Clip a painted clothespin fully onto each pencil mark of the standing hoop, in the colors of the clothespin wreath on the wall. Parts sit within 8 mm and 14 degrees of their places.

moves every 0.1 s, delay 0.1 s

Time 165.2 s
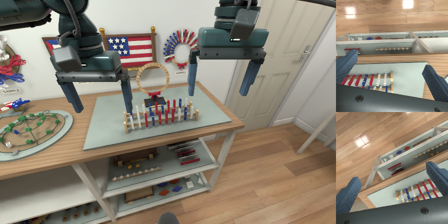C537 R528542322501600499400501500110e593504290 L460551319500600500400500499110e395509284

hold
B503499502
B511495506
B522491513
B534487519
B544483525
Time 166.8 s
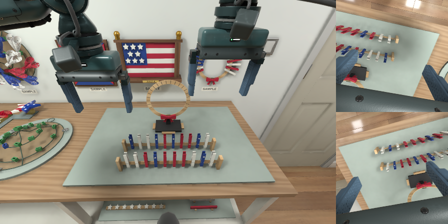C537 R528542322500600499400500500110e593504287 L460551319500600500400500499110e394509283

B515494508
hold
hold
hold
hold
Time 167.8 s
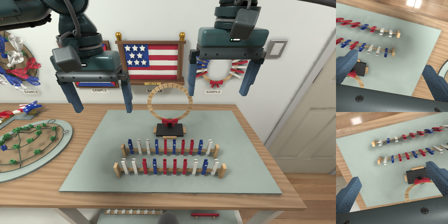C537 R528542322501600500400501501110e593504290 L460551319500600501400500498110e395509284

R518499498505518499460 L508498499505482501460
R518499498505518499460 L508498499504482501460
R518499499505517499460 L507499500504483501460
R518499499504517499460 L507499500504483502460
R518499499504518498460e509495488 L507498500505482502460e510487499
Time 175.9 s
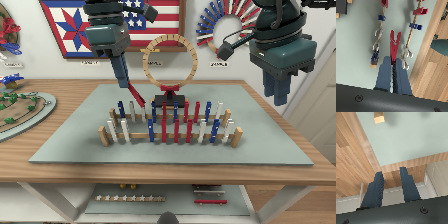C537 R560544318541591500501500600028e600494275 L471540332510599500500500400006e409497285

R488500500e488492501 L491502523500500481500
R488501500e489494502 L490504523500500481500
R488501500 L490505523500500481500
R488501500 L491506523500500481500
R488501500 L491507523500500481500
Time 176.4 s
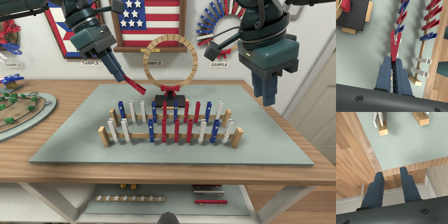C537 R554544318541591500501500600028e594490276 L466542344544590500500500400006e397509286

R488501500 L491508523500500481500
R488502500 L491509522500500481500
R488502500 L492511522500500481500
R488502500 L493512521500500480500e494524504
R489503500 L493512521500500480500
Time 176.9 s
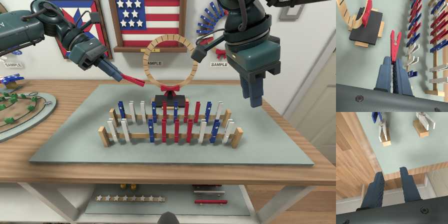C537 R547544318541591500501500600028e589489279 L461547356572569500500500400006e391523288

R490504500 L493513521500500481500
R490505500 L494514520500500481500
R491506501 L494515520500500481500
R493507500 L495516519500500481500
R495508500 L496516519499500481500
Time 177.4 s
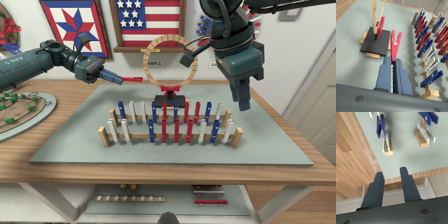C537 R542547318541591500501500600028e585489281 L457554367592540500500501400006e392537292

R497508500 L498516519499500481500
R498508500 L500516519500500481500
R499508500 L503515519500500481500
R500507500 L505512517500500483500
L504507510500499490500
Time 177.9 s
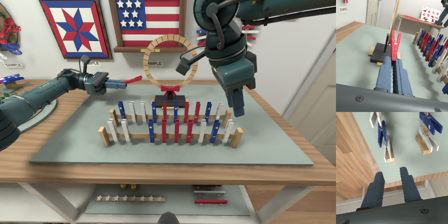C537 R541551318541591500501500600028e584490283 L457562376600506499499501400006e404552301

L502503503
hold
hold
R501506499 L507497499
R502512498499500500500 L515494499
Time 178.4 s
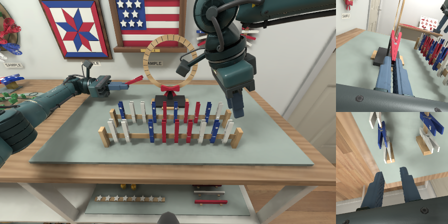C537 R541552318541591500501500600028e584490283 L458564378600500500500501400006e410556303

R503515498e501502502 L518493499
R502514499 L517493500
R500512499 L516493499
R500511500 L515493499
R500508500 L510495500
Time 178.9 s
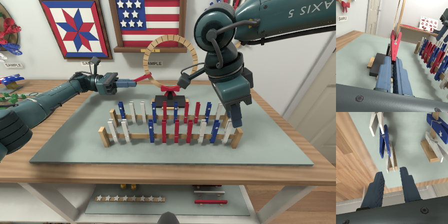C537 R542559317541591499501501600028e584492285 L467560377600500500500501400006e408555302

R500505500 L506497500
hold
hold
hold
R500500500500500500472 L501500500500501499522
hold
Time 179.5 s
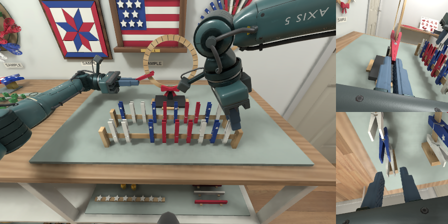C537 R542561317541591499501501600028e584492286 L469559378600500501501501400006e408555302

L501500500500500500500
hold
hold
hold
R500490500 L493503499500500501500
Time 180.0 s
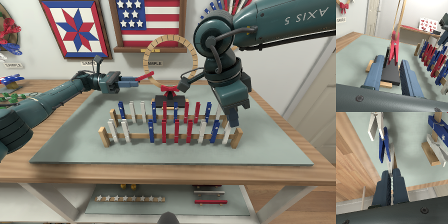C537 R542561317541591499501501600006e584492286 L469559377600500500500501400028e408555303

R500471500500500501500 L481508498500500504500
R500460500500500506500 L477508493500500509500
R501464500500500513500e519497483 L485502486500500514500
R502470502500500517500e525502484 L494496482500500517500e470476484
R502472504500500519500e525506487 L498494480500500518500
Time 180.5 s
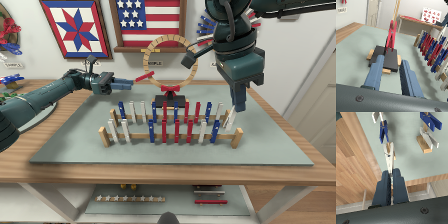C537 R542548317532595499501501600006e589490281 L462561374599512500500501400028e402552299

R503475508500500519500e524509490 L499494480500500517500
R504477512500501519500e521511493 L499495480500500517500
R506482517500501519500e518512496 L499494481500500518500
R507489522500500519500 L499494481500500518500
R507496526501500519500 L500495481500500518500
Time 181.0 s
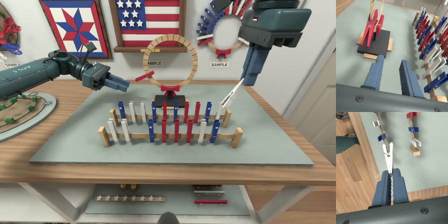C537 R544535322497600499501501600006e600495276 L462558364590543501500500400028e391539292

R506503527501500519500 L500496480500501518500
R506508526501500518500 L499495480500501518500
R505511525500500519500 L499495480500500518500
R504513525500500519500 L499496480500500518500
R504515524501501519500 L499496480500500517500
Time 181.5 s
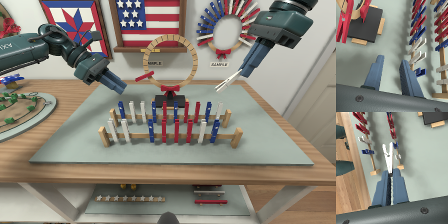C537 R547536336463593499501501600006e608506278 L461555354572570501500500400028e388527287

R504516524501501519500 L500496481500500517500e504476494
R503515523500500519500 L500496480500500518500
R503516523500500519500 L499496480500501518500
R502517523501500519500 L498497480500501518500
R501518522501500519500 L499497480500500518500
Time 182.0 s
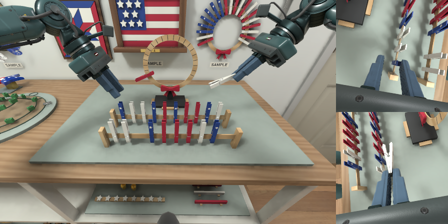C537 R548545349433575499501501600006e613519282 L461553343546589501500501400028e390515284

R501517522500500519500e499522509 L499497480500500518500
R501517522500501519500 L499497480500500518500
R499517522500501519500 L498498480500500517500
R498518522500500519500 L499499480500500517500
R498518522501500519500 L498499480500500518500
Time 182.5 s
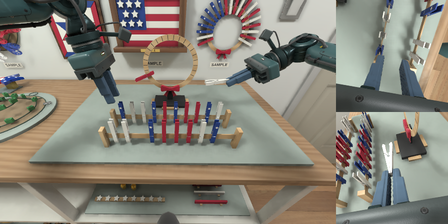C537 R549554360412547500501501600006e612532287 L460552332515599501500501400028e396506283

R497517522501500519500 L498500480500500518500e518480498
R496516521500500519500 L498500480500500518500
R493515522500500519500 L498503481500500518500
R491513522500501519500 L499507483500500518500
R492509517500501515500 L499507487500500513500
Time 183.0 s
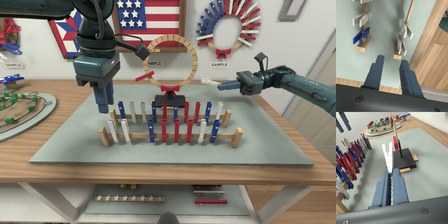C537 R547562372401514500500501600005e602548298 L460552322482598501501501400028e405496282

R496504508500500508500 L499504494500500506500
R498500502500500502500
L500500500
hold
hold
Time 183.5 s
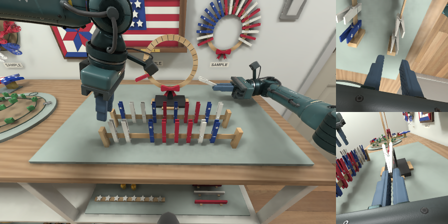C537 R544564377400500501501501600005e593554302 L459554319470595501500501400028e410494283

R491496500 L500504500
R482492500 L501509499
R480490500 L500511499
R483492501 L500510500
R484493501 L500509500499500500500
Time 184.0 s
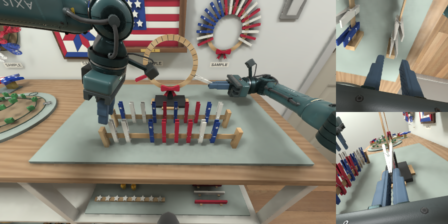C537 R539562377400500501501501600005e594553302 L460557318470595501500501400028e409495284

R484493500 L500508500
R489495500 L500506500
R495497500 L500503500
R498499500
L500501500
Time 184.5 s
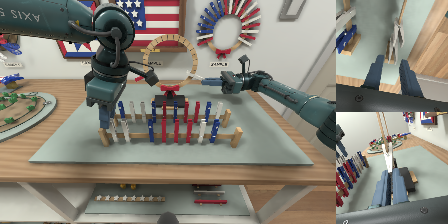C537 R532559377400500501501501600005e594552302 L460560318470595500500500400028e409496285

R499499500500500500523 L500501500500500500472
L500500500
hold
R499501500
hold
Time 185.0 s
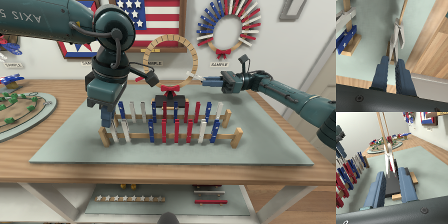C537 R532558377400500501501501600027e594552302 L460560318470595500500500400011e409496286

hold
R502501499 L500497500
R513504496500500497500e507494496 L500481500e501492493
R523507493500500493500 L500465501500500498500e499488488
R519500486500500488500 L500464505500500492500
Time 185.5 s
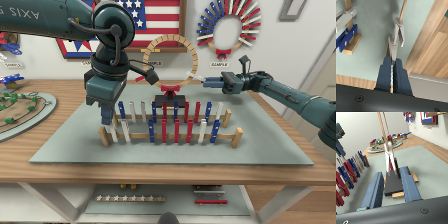C537 R534560376400502501501501600028e595551301 L460557318470595500500500400006e410495284

R505493480500500483500 L499474510500500485500
R496488478500500481500 L498482515500500482500
R494489478500500481500 L498485517500500482500
R493490479500500481500 L499488520500500482500
R492490479500499481500 L498490522500500481500
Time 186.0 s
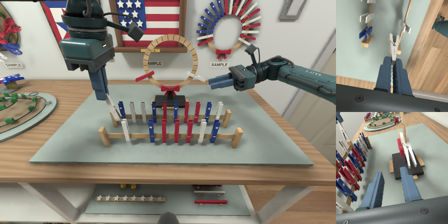C537 R537557366405530501501501600028e607539293 L459544324495600500500500400006e401497280

R490491479500499481500 L498492523500500481500
R490492479499500481500 L497494524500500482500
R489493479499500481500 L498497524500500482500e490514502
R488493478500500481500 L498499524500500482500
R487494478500499481500e491469495 L497500524500500482500
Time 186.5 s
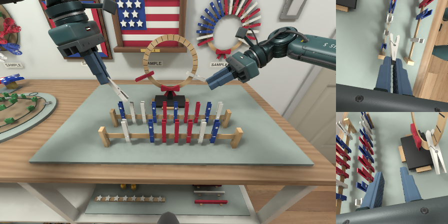C537 R532553355421561500501501600028e609525289 L458540336528596500500500400006e394506281

R488495478499499481500 L497501524500500482500
R488496479499500481500 L498503524500500481500
R487497479500500481500 L498505524500500481500
R487497479500500481500 L498506524500500482500
R486498479500500481500 L498507523500500482500
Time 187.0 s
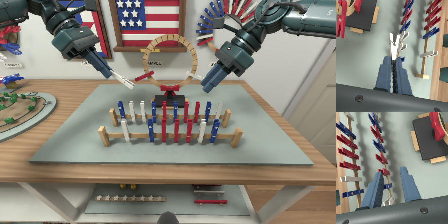C537 R526550343447585500501501600028e603509287 L456541349559581500500500400006e391516285

R486498479499500481500 L499508523500500482500
R486499479499499481500e470473499 L498508522500500481500
R486500479500499481500 L499509522500499481500
R485501479500500481500 L499510522500499482500
R485502479499500482500 L500511522499500482500
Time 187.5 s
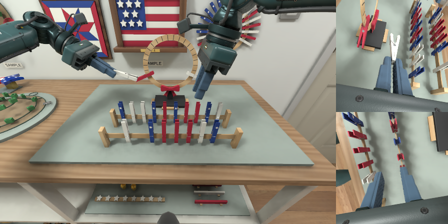C537 R519549332479598499501501600028e588495286 L455545361582557500500500400006e391528290

R485503479499500482500 L500512522499500482500
R485505479500500481500 L501512521500500482500
R485506480500499481500 L502512521500500481500
R486510482499499481500 L504511521500500481500
R489512485499500483500e458495499 L507510519500500483500
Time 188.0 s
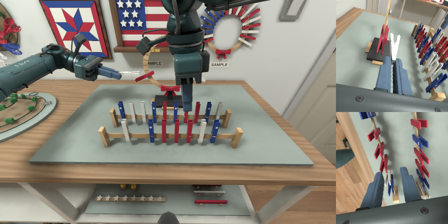C537 R511551322514599500501500600028e568487286 L455551373596526500500500400006e399542298

R493509491500500489500 L505506511500499490500
L502502504500499496500
hold
hold
R500505500 L504499499
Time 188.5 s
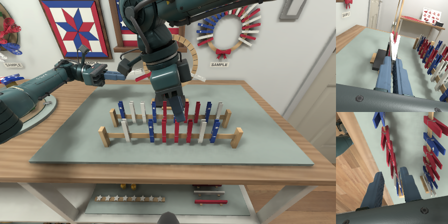C537 R508554317531595499501500600028e556485285 L457554378600510500500500400006e407548303

R501509500500501501500 L509498499
R501510501 L513498499
R501509501 L516497500
R500509500 L517496500
R500508500 L517496500e501494501
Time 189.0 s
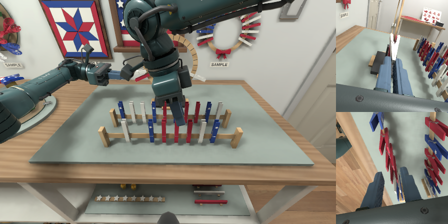C537 R508558318530595499502501600028e556487287 L462553377599510500500500400006e406548302

R500506500 L512497500e501494501
R500504500 L506499500e501498501
Le500500500
R500501500
hold
